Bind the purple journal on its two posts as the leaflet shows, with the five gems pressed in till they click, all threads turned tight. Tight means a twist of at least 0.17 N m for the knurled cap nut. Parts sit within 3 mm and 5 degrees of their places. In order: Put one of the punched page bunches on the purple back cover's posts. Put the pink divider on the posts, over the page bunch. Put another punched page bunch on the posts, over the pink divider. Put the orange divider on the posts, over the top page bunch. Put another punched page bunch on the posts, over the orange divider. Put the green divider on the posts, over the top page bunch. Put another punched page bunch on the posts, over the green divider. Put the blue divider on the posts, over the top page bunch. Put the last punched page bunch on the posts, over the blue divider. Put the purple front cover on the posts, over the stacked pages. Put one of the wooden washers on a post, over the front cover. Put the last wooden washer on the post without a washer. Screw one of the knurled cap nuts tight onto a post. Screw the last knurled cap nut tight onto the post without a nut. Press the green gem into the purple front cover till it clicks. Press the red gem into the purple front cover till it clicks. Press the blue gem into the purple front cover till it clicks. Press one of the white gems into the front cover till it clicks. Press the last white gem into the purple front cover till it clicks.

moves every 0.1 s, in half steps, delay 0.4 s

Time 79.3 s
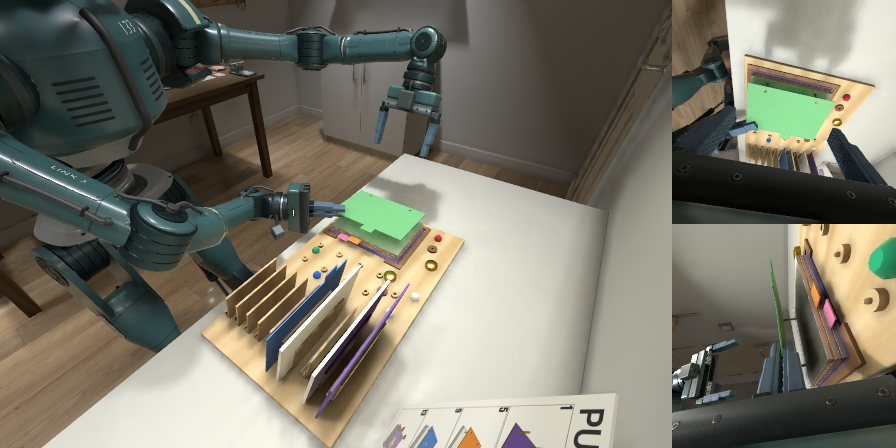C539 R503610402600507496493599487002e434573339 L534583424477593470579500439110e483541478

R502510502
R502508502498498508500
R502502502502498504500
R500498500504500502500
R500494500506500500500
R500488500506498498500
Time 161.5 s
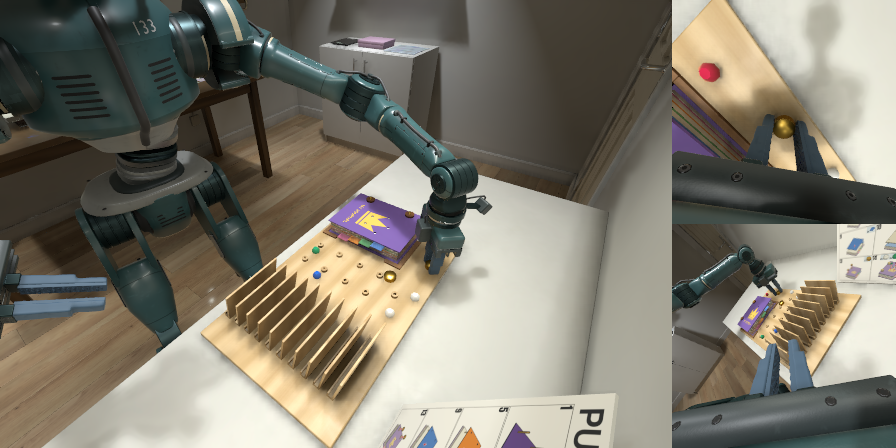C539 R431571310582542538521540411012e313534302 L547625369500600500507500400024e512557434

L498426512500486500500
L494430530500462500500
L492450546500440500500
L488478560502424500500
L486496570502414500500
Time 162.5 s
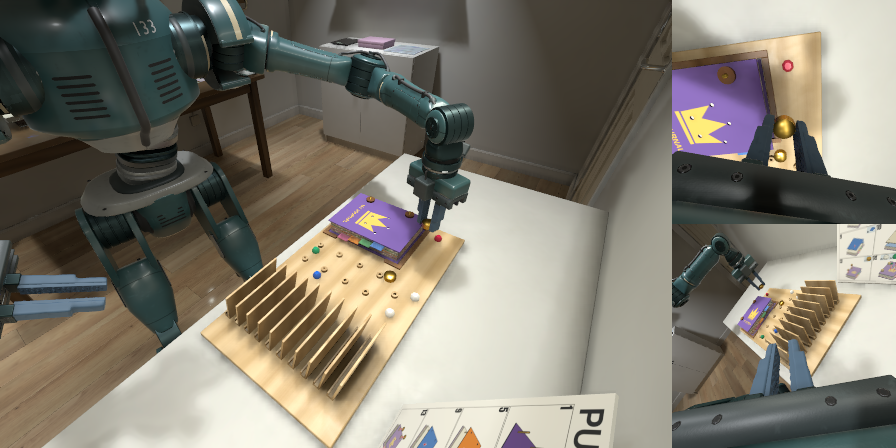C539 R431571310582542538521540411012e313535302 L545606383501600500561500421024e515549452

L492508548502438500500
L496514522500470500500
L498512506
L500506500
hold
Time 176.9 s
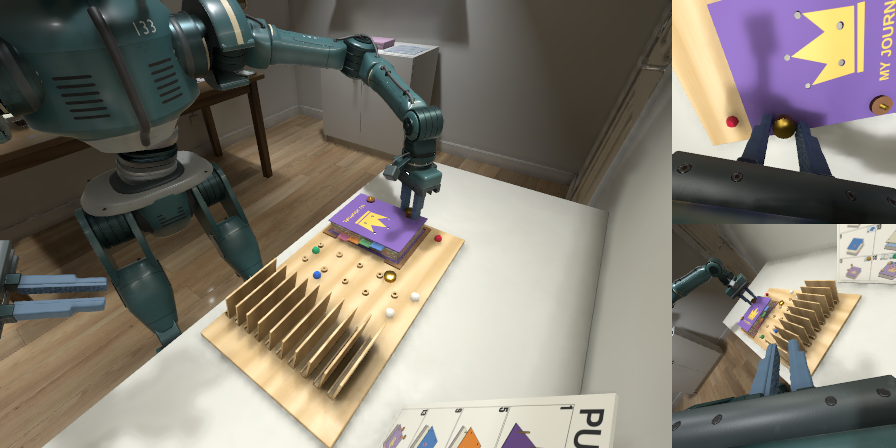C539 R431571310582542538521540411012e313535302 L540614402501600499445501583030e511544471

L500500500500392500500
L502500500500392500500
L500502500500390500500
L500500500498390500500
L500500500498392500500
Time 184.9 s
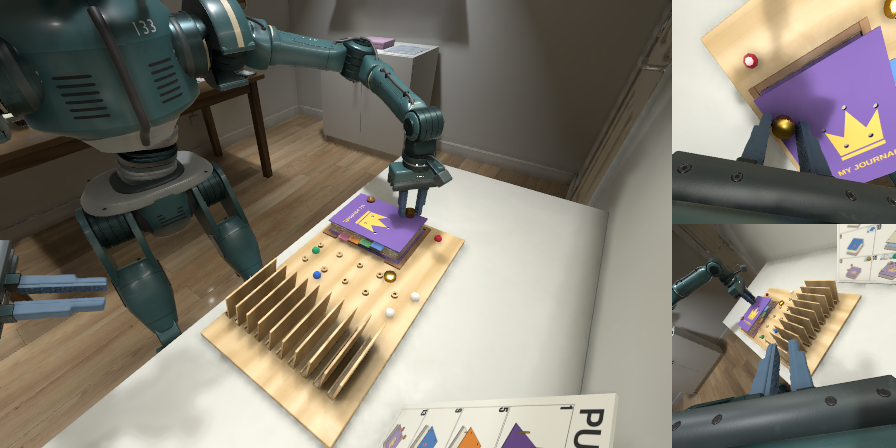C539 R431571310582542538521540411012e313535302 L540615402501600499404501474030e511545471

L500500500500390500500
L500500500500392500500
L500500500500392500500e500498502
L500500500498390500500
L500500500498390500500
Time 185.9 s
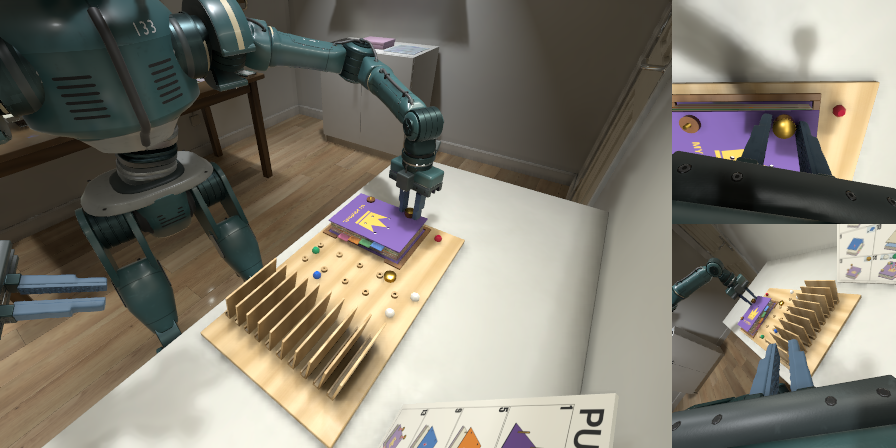C539 R431571310582542538521540411012e313535302 L540615402501600499571498430030e511546471

L500500500500478500500e502494498
hold
hold
L500500500500500500470
hold
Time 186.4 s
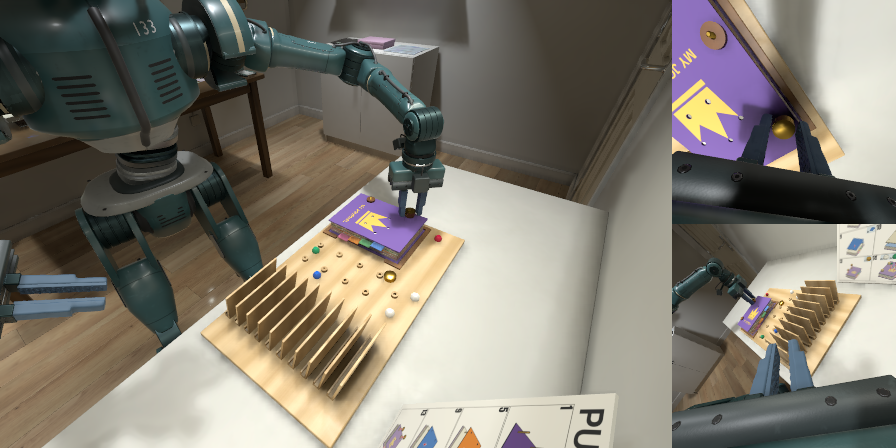C539 R431571310582542538521540411012e313535302 L541615402501600499599499511030e510548471

hold
L500500500
L500500500500508500500
L500500500500548500500
L500500500500588500500
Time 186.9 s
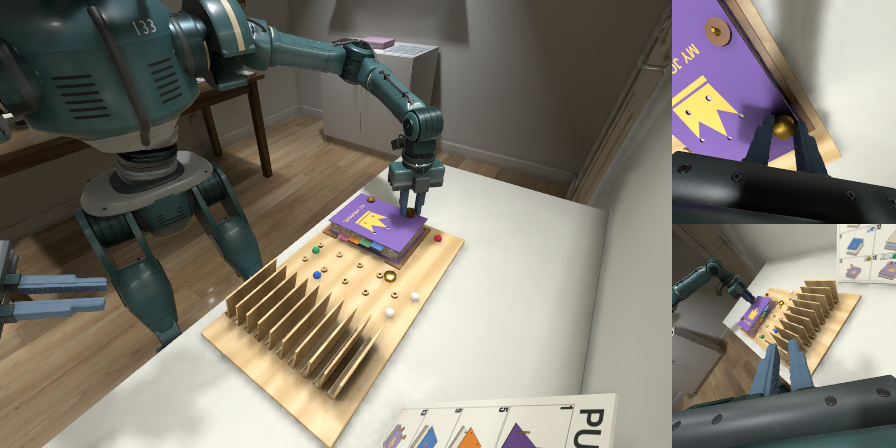C539 R431571310582542538521540411012e313534302 L541615402501600499599499513024e511547471

L500500500500606500500
L500500500500608500500
L500500500500608500500
L500500500500610500500
L500500500500610500500e502492500
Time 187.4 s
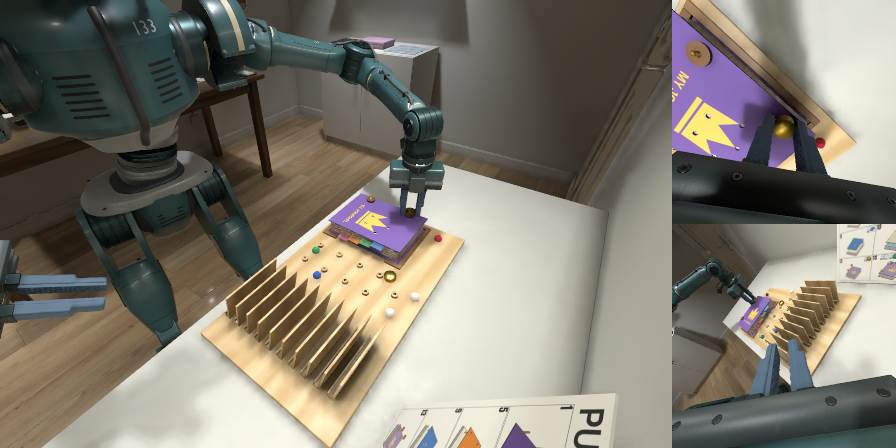C539 R431571310582542538521540411012e313534302 L541615402501600499597499478024e511547471

L500500500500610500500
L500500500500610500500
L500500500500608500500
L500500500500610500500
L498500500500610498500
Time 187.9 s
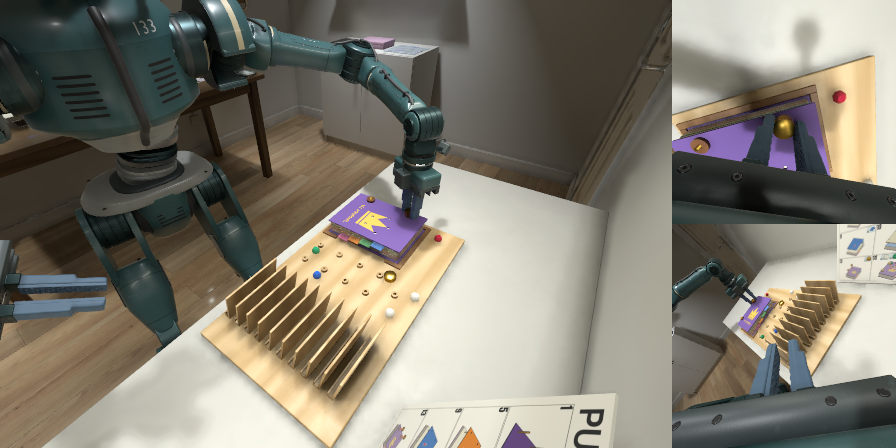C539 R431571310582542538521540411012e313534302 L541615402501600499530499405024e511546471

L498500500500610498500
L500500500500610500500e502492500
L500500500502608500500
L500500500502608500500
L500500500500610500500
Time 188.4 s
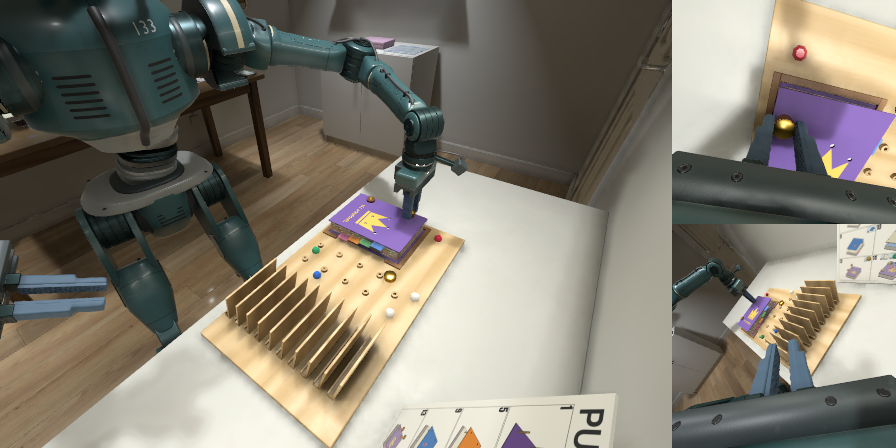C539 R431571310582542538521540411012e313535302 L541615402501600499432500426024e511546471

L500500500500610498500
L500500500500610498500
L500500500500610500500
L500500500500610500500e502490500
L500500500500610500500
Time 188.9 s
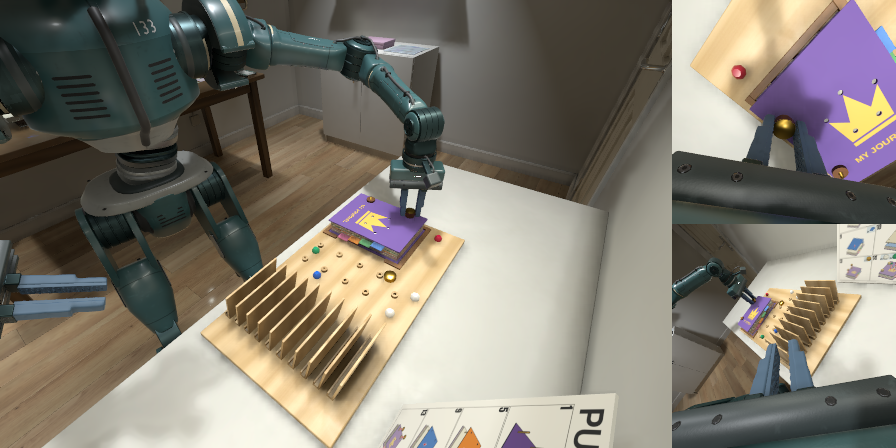C539 R431571310582542538521540411012e313535302 L541615402500600499402501522024e511545470

L500500500500610500500
L500500500500610500500
L500500500500610500500
L500500500500610500500
L500500500500610500500
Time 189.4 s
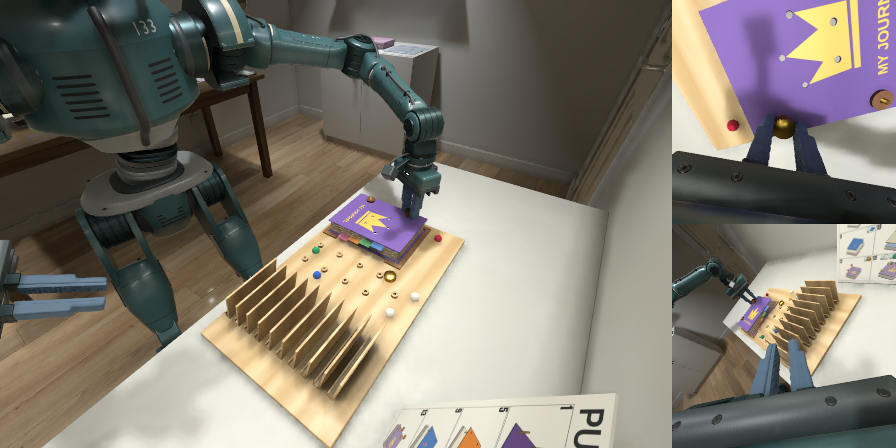C539 R431571310582542538521540411012e313535302 L541615402501600499470501595024e512543470

L500500500500602500500
L500500500500562500500
L500500500500522500500
hold
hold
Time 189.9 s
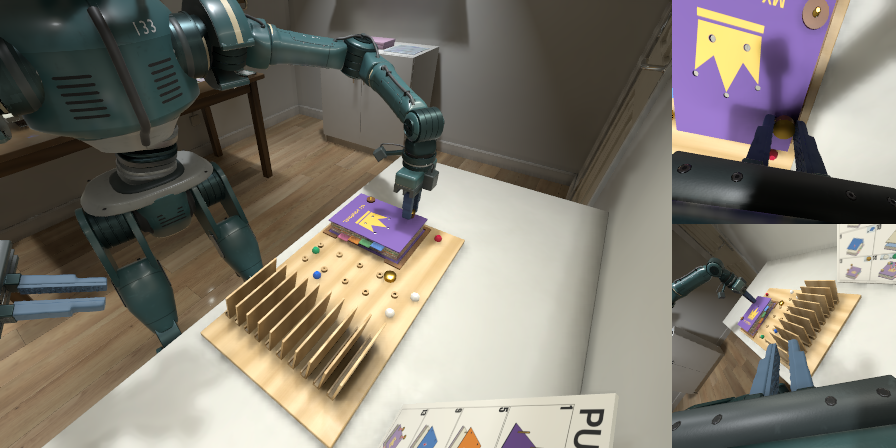C539 R431571310582542538521540411012e313535302 L541615402501600499568500574024e512543470

L500500500500500500510
L500500500500500500506
hold
hold
L500500500500494500500
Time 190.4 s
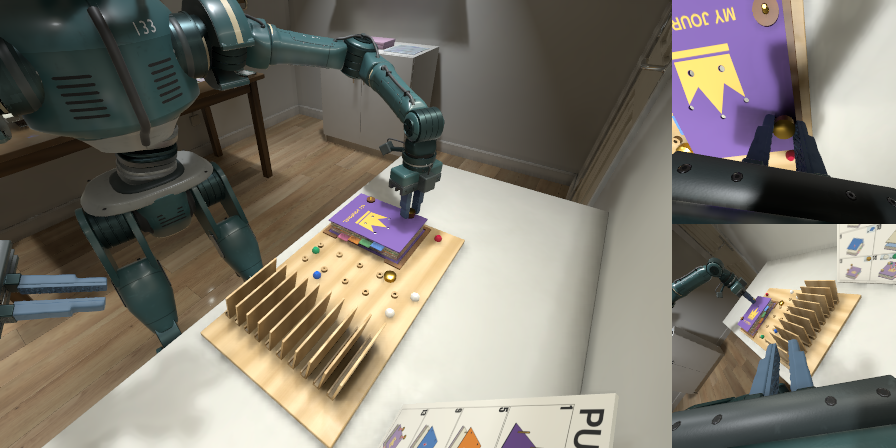C539 R431571310582542538521540411012e313535302 L541615402501600499585500552024e512543470

L500500500500458500500
L500500500500420500500
L500500500500402500500e500496502
L500500500500400500500
L500500500500400500500
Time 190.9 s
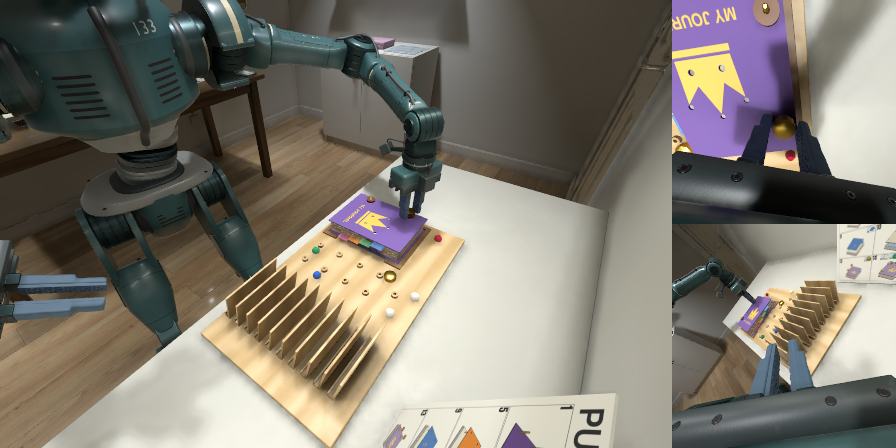C539 R431571310582542538521540411012e313535302 L541615402501600499584500554030e512543470

L500500500500400500500
L500500500500400500500
L500500500500400500500
L500500500500400500500
L500500500500400500500e500496502
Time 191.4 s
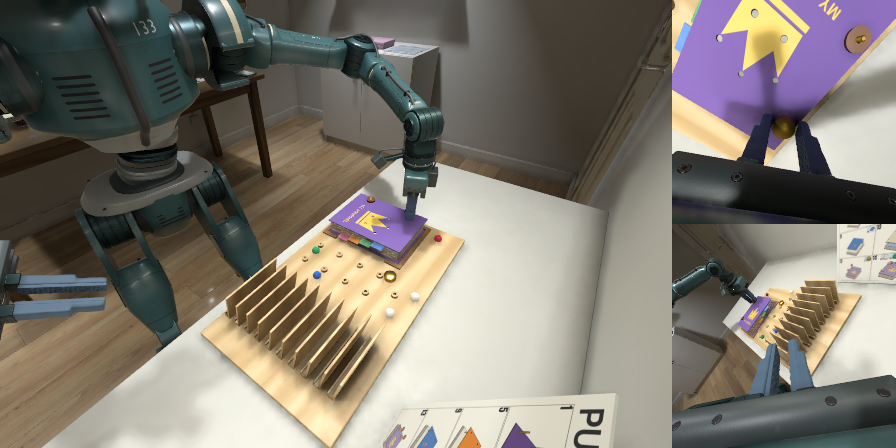C539 R431571310582542538521540411012e313535302 L541615402501600499513501599030e512544470

L500500500500400500500
L500500500500398500500
L500500500500400500500
L498500500500400502500
L500500500500400502500
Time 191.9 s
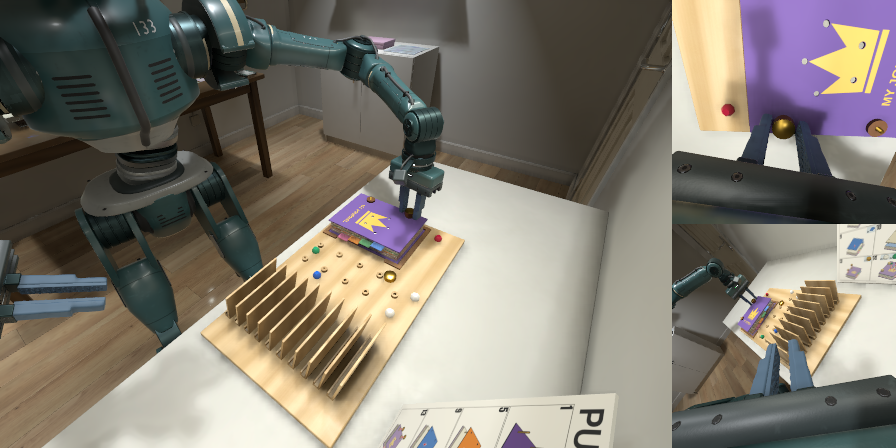C539 R431571310582542538521540411012e313535302 L541615402501600499427501568030e511544471

L500500500500400500500
L500500500500400500500
L500500500500400500500e500498500
L500500500500400500500
L502500500500400500500
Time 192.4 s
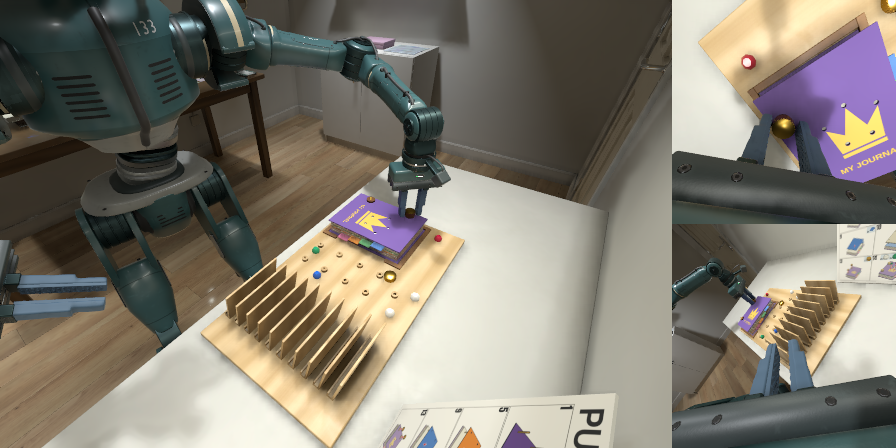C539 R431571310582542538521540411012e313535302 L541615402501600499402500478030e511545471

L500500500500400500500
L500500500500406500500
L500500500500442500500
hold
L500500500
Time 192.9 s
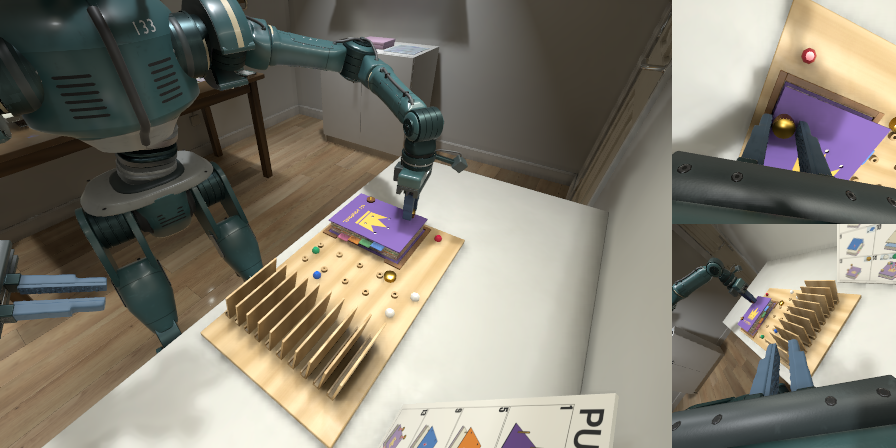C539 R431571310582542538521540411012e313534302 L541615402501600499462500408030e511546470

hold
L500500500500500500470
hold
hold
hold
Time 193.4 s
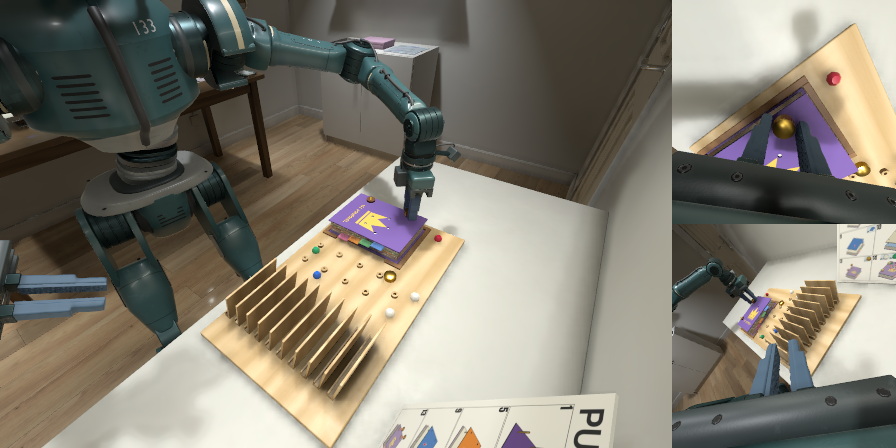C539 R431571310582542538521540411012e313534302 L541615402501600499506499400030e511546471

L500500500500508500500
L500500500500544500500
L500500500500582500500
L500500500500600500500e502492500
L500500500500602500500
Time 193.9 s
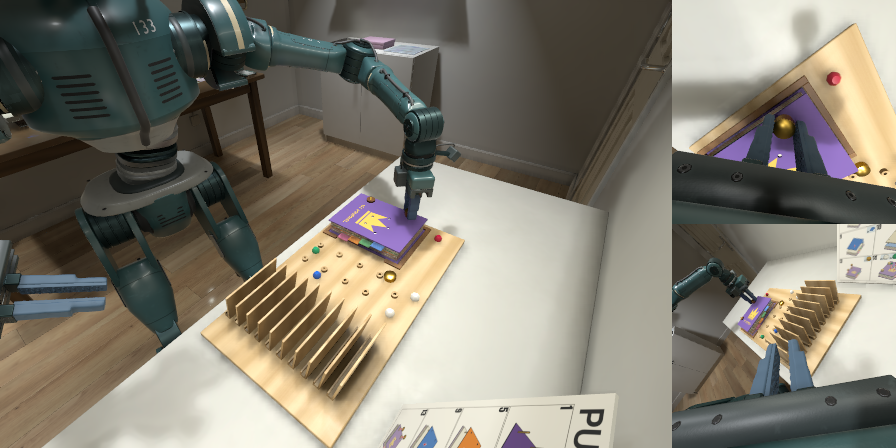C539 R431571310582542538521540411012e313534302 L541615402501600499505499400024e511546471

L500500500500602500500
L500500500500604500500
L500500500500604500500
L500500500500602500500
L500500500500602500500
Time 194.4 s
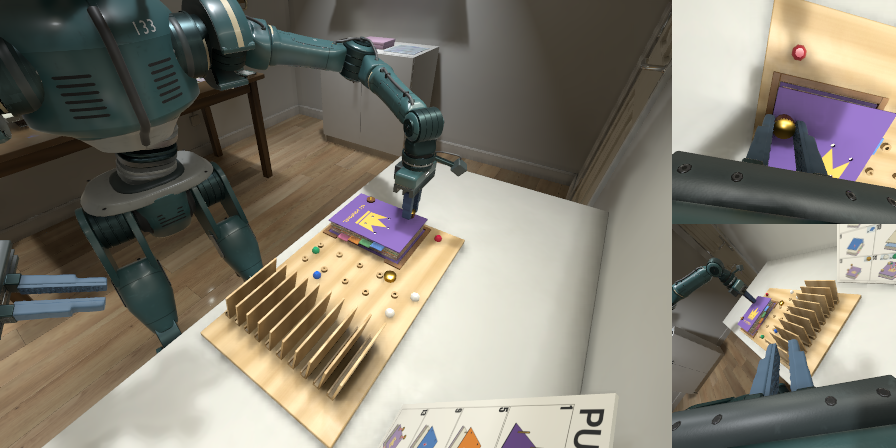C539 R431571310582542538521540411012e313534302 L541615402501600499432500427024e511545471

L500500500500596500500
L500500500500560500500e502492500
hold
hold
hold
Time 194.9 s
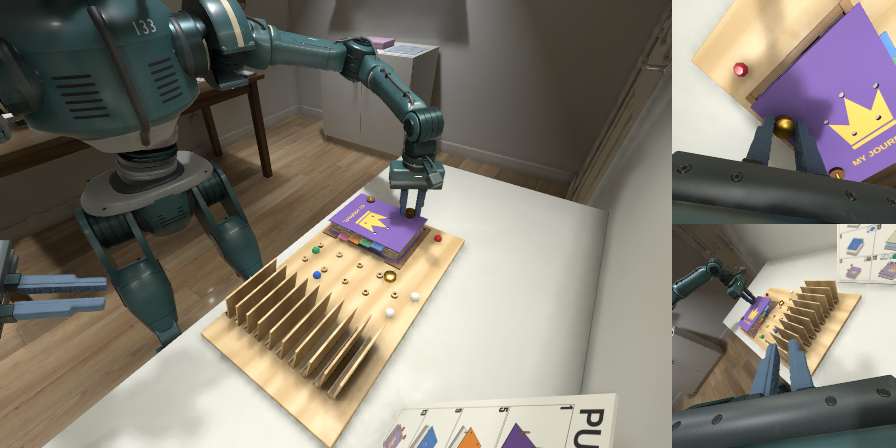C539 R431571310582542538521540411012e313534302 L541615402501600499401501515024e511545470

L500500500500536500500
L500500500500574500500
L500500500500586500500
L500500500500580500500
L500500500500550498500
